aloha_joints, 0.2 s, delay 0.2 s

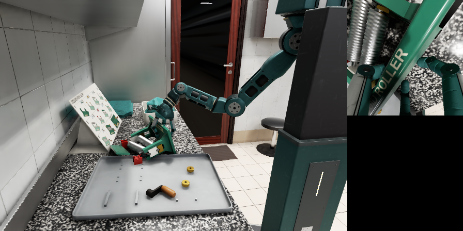R joints -63 30 80 34 -74 134, 253 509 912, -5 14 -99, 33 -93 -15, 45, tips 0 -23 152, 30 18 153, -30 17 152. Torso joints 722. Base. Camera -713 606 1358, 93 -15 -33, -16 -99 1
[-1.101, 0.518, 1.388, 0.599, -1.294, 2.346, 0.31, 0.000, -0.023, 0.152, 0.030, 0.018, 0.153, -0.030, 0.017, 0.152, 0.722, 0.000, 0.000, 0.000]

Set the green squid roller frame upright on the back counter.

[-1.075, 0.488, 1.425, 0.645, -1.289, 2.325, 0.28, 0.000, -0.017, 0.152, 0.030, 0.017, 0.153, -0.030, 0.017, 0.152, 0.722, 0.000, 0.000, 0.000]
